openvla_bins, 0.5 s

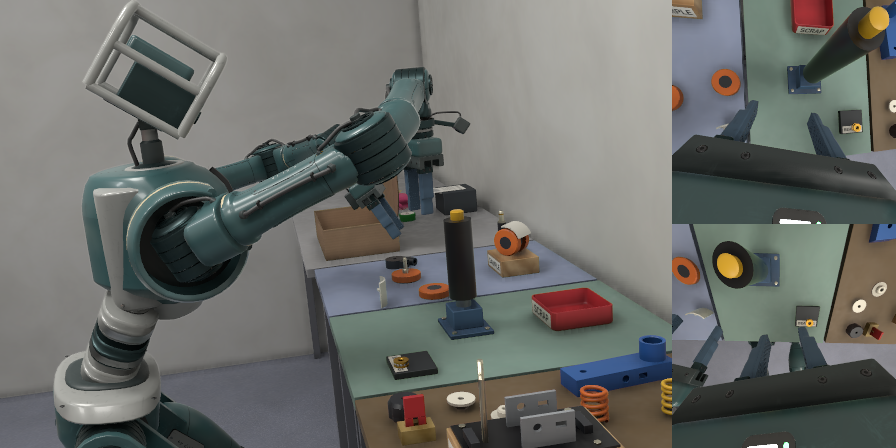R 149 -33 1342, 10 97 22, 35 17 -92, 40. L 119 8 1522, 58 81 5, -15 17 -97, 70. Base. Camera 539, -11 -97 -21

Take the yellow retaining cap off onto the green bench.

169 116 181 127 121 127 92 146 112 96 129 171 92 162 128 128 128
